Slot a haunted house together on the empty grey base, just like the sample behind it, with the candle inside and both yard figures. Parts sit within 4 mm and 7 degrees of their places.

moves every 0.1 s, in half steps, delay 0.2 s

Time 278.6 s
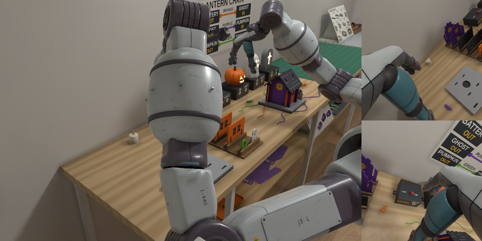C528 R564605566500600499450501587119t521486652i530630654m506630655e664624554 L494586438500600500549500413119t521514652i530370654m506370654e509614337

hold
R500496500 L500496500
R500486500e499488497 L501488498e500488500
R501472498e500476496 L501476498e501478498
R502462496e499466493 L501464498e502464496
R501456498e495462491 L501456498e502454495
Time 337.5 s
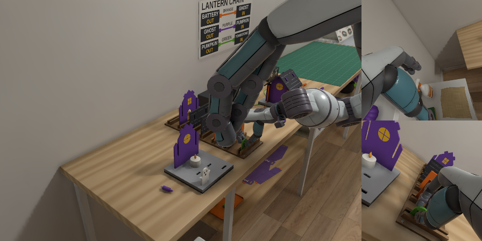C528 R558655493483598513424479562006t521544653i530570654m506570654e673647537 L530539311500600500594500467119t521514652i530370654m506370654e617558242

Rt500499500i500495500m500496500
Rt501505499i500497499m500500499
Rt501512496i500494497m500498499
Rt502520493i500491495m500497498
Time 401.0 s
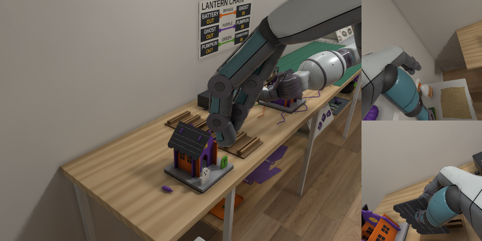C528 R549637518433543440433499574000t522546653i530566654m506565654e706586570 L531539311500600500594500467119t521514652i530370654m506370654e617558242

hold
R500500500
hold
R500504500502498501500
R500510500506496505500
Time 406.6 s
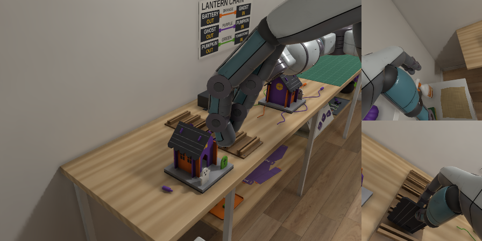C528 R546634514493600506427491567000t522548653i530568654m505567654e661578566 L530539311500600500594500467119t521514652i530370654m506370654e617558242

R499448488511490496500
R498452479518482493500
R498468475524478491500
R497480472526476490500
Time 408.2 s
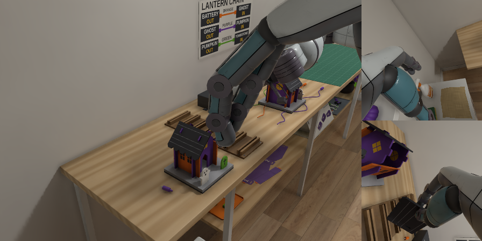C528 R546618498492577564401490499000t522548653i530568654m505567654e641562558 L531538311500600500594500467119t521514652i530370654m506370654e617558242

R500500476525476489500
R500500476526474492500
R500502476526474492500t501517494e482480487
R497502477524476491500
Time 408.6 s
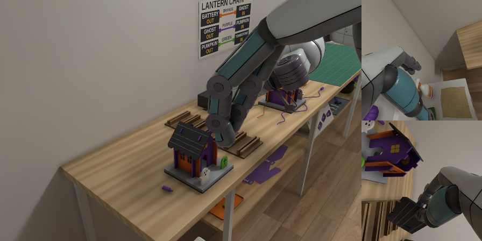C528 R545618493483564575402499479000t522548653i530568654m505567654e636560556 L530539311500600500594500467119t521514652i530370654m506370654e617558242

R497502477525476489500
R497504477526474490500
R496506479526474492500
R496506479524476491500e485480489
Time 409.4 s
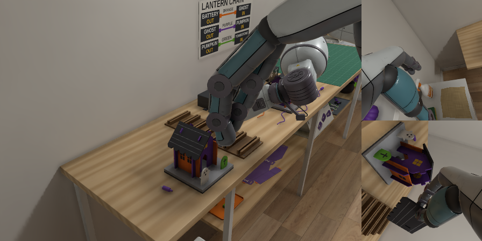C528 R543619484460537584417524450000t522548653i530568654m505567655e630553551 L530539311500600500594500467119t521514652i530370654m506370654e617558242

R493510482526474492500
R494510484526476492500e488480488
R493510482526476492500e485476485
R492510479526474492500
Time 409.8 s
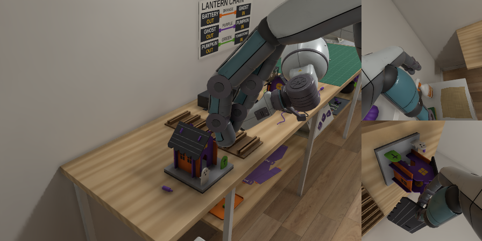C528 R540620480445523580431542441000t522548653i530568654m505567654e626549548 L530539311500600500594500467119t521514652i530370654m506370654e617558242

R491510481524474491500
R491514481524474491500
R488518477526474492500
R483522475524478491500e473484473
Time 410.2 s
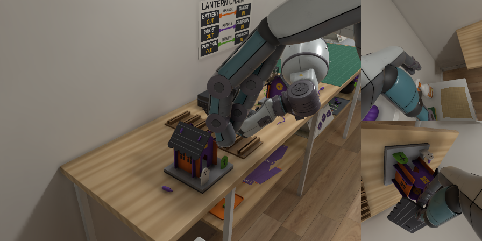C528 R538622475432513572445556438000t522548653i530568654m505567654e624546546 L530539311500600500594500467119t521514652i530370654m506370654e617558242

R479528473516484494500e469494471
R478530471508490497500
R482528477503496497500
R489520486
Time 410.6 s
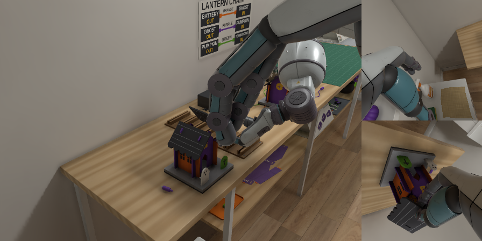C528 R533628468422506563457568440000t522548653i530568654m505567654e617545539 L530539311500600500594500467119t521514652i530370654m506370654e617558241

hold
hold
R500498500
Rt500517494i499489496
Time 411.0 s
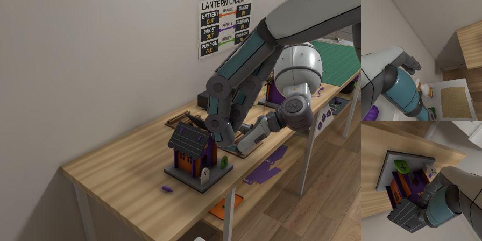C528 R532630467422507563458568440000t522548653i530568654m505567654e615546537 L530539311500600500594500467119t521514652i530370654m506370654e617558242

R497502501501498498500
R496504505504496495500
R497506507508496493500
R498508505509496491500
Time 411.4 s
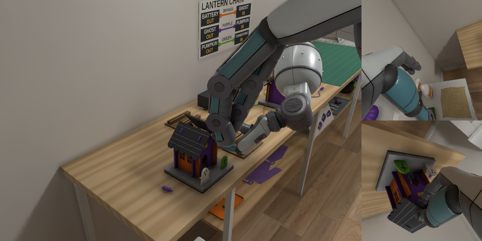C528 R531631467421507561460570441000t521548653i530568654m505567654e615546537 L530539311500600500594500467119t521514652i530370654m506370654e617558242

R496508500
R495506498
R495506496
R497506497
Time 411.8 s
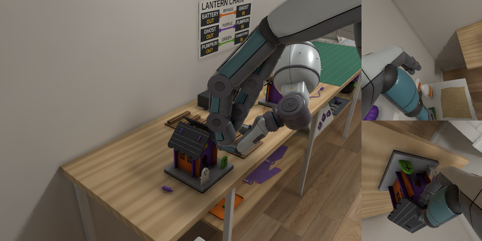C528 R530632467421508560464573443000t521548653i530568654m505567654e614544536 L530539311500600500594500467119t521514652i530370654m506370654e617558242

R497504497
R497502497
R499502497
R499504497
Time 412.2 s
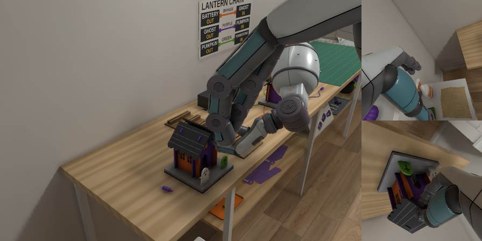C528 R530633466421508560464573443000t521548653i530568654m505567654e613545536 L530539311500600500594500467119t521514652i530370654m506370654e617558242

R497504497
R495506496e494496495
R495506496
R495504496
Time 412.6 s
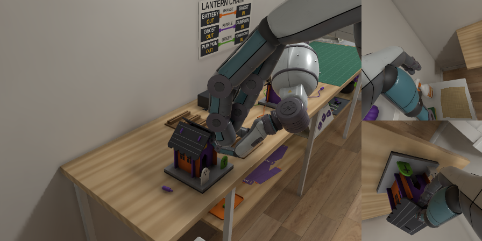C528 R529634466421508560464573443000t521548653i530568654m505567655e613546535 L530539311500600500594500467119t521514652i530370654m506370654e617558242

R497502497
R501502498
R500500500501498498500
hold
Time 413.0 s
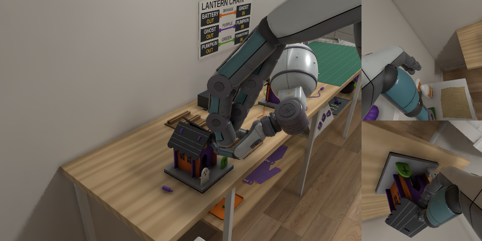C528 R529635465421508560464573443000t521548653i530568654m505567655e611546534 L530539311500600500594500467119t521514652i530370654m506370654e617558242

R500500500
hold
R505494504
R509486510
R511482514497496497500
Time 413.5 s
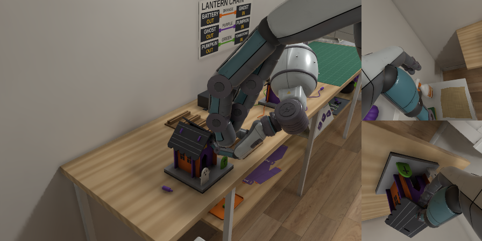C528 R529635465420508560465574443000t521548653i530568654m505567655e612545534 L530539311500600500594500467119t521514652i530370654m506370654e617558242

R512484512494494495500
R507490508495494496500
hold
hold
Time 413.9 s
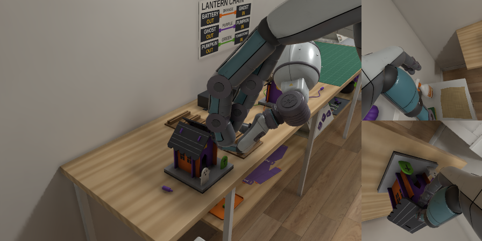C528 R531632468419512557468573440000t521548653i530568654m505567655e617543538 L530539311500600500594500467119t521514652i530370654m506370654e617558242

R498500499
R500500500500502500500
R500500500501506503500
R496502498503508508500
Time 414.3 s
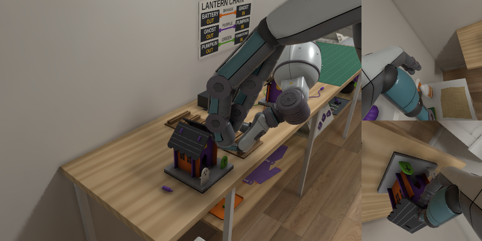C528 R531632468419513557469573439000t521548653i530568654m505567655e618542539 L530539311500600500594500467119t521514652i530370654m506370654e617558242

R496506494504506506500
R496508494
R495504496
R497504497
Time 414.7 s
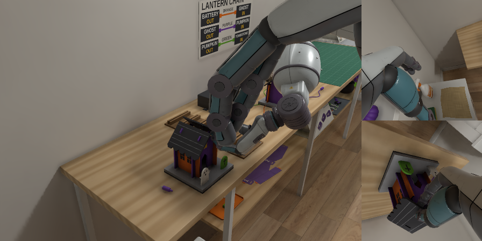C528 R531633467421509560464573442000t521548653i530568654m505567655e615544537 L530539311500600500594500467119t521514652i530370654m506370654e617558242

R499504497
R499504497
R497504497
R497504497
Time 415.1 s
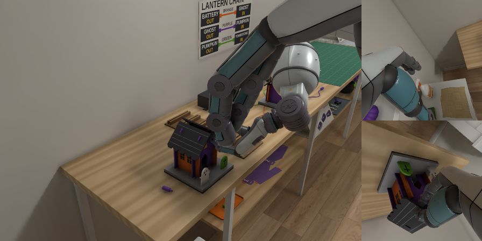C528 R530634466421509560464573442000t521548653i530568654m505567655e614545536 L530539311500600500594500467119t521514652i530370654m506370654e617558242

R497504497
R497504497e495498496
R497506497t499516494m501493496e493498492
R495506496
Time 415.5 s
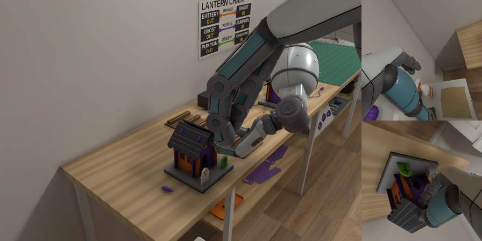C528 R529634466421509560464573442000t521548653i530568654m505567655e613546535 L530539311500600500594500467119t521514652i530370654m506370654e617558242

hold
hold
hold
Rt500514496i500491497m501495498
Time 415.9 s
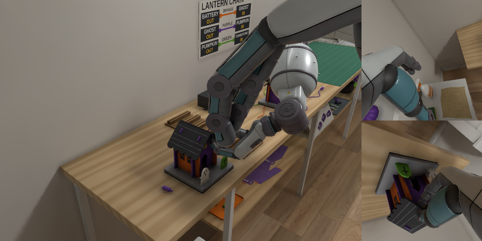C528 R529635465421509561464573442000t521547653i530568654m506567654e612546534 L530539311500600500594500467119t521514652i530370654m506370654e617558242

Rt500505499i500497499m500498499
Rt500499500i500501500m499500500
Rm500501500
Ri500501500
Rt500500499m500501500
Rt500498500i500503500m500503500
Rt500493500i500506500m500508500
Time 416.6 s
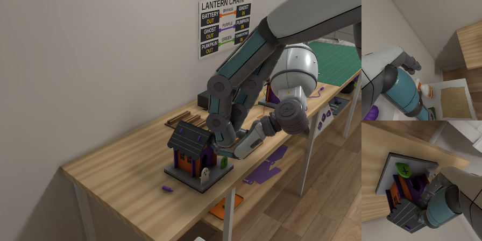C528 R529635465421509560464573442004t521545653i530570655m506569655e612546534 L530539311500600500594500467119t521514652i530370654m506370654e617558242

Rt500490500i500509500m500510500
Rt500493500i500508500m500508500
hold
hold
R503500499
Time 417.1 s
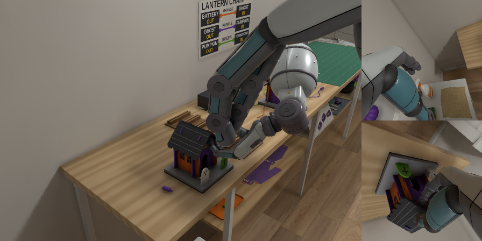C528 R529635465421509560464573442022t521536653i530578654m506579655e612546534 L530539311500600500594500467119t521514652i530370654m506370654e617558242

R514500489
R528500475
R546494477503504503500
R558486489507510510500e484504482
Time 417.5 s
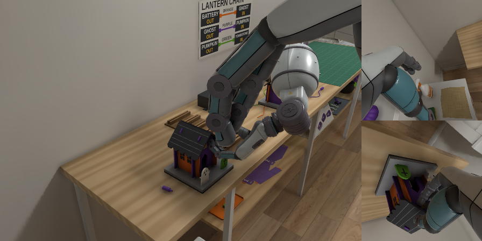C528 R531635464421509560464573442024t521536653i530580654m506580655e611546534 L530539311500600500594500467119t521514652i530370654m506370654e617558242

R560480514511518514500
R556474536516522518500
R552476545516524518500
R546474545516522518500e491504491
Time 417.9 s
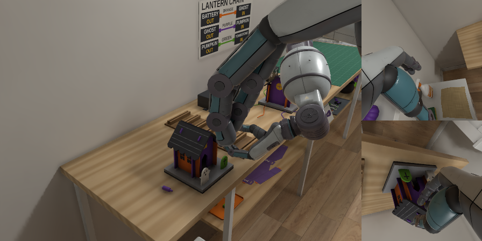C528 R543631464426499567454573450024t521536653i530580654m506580655e609547531 L530539310500600500594500467119t521514652i530370654m506370654e617558242

R541478540515520515500
R534480531513518515500
R526484525510514511500
R519490517507510508500
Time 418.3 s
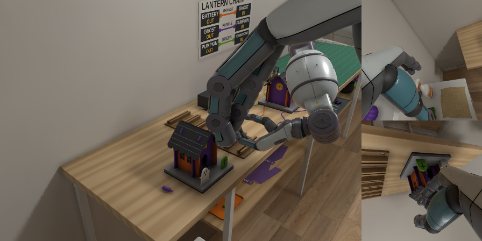C528 R553625474437483576439572466024t521536653i530580654m506580655e608548531 L530539311500600500594500467119t521514652i530370654m506370654e617558242

R511494509505508504500
hold
hold
hold
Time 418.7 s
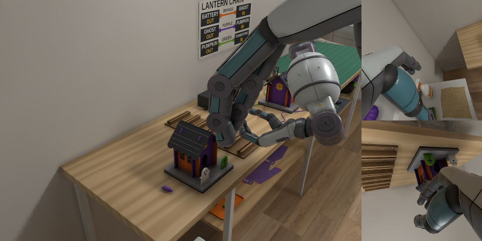C528 R557623477443477579434570473024t521536653i530580654m506580655e607550530 L530539311500600500594500467119t521514652i530370654m506370654e617558242

hold
hold
hold
hold
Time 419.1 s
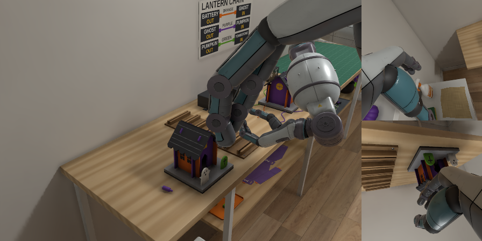C528 R557623477443477579434570473024t521536653i530580654m506580655e607550530 L530539311500600500594500467119t521514652i530370654m506370654e617558242

hold
hold
hold
hold
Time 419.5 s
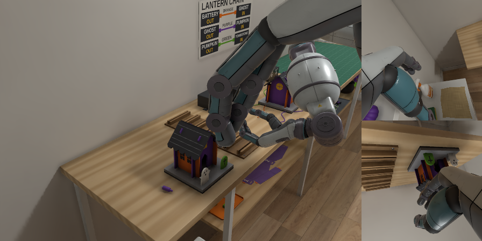C528 R557623477444477579434570473024t521536653i530580654m506580655e607550530 L530539311500600500594500467119t521514652i530370654m506370654e617558242

hold
hold
hold
hold
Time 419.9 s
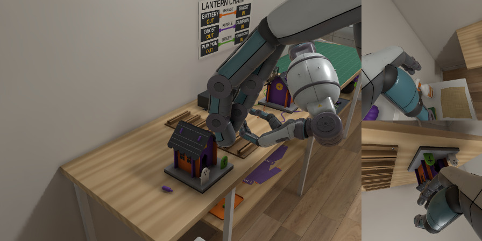C528 R557623477444477579434570473024t521536653i530580654m506580655e607550530 L530539311500600500594500467119t521514652i530370654m506370654e617558242

done
